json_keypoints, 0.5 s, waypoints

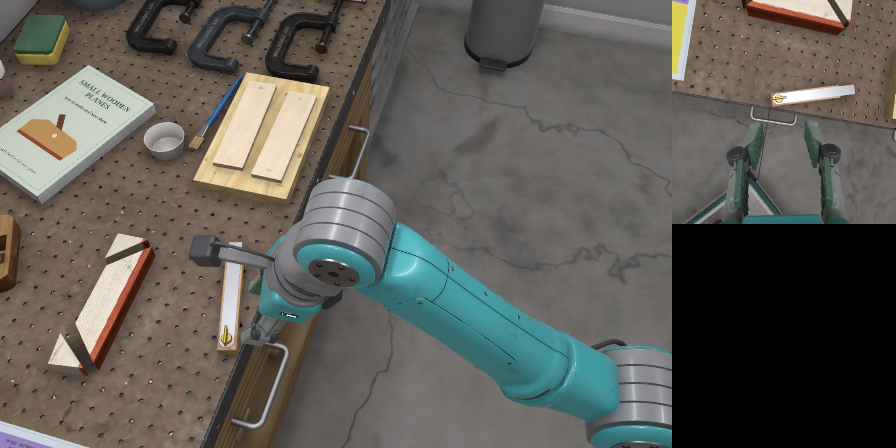R 797 584 104, 35 28 -90, 82 -54 15, 46. Camera 429 681 781, 52 -28 -81, -47 -88 0
{"arm": {"points": [755.3, 550.9, 211.5, 769.5, 602.0, 98.9, 824.1, 565.9, 108.9]}}

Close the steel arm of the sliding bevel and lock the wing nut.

{"arm": {"points": [691.3, 495.4, 215.3, 743.8, 568.4, 129.2, 792.0, 527.6, 149.5]}}
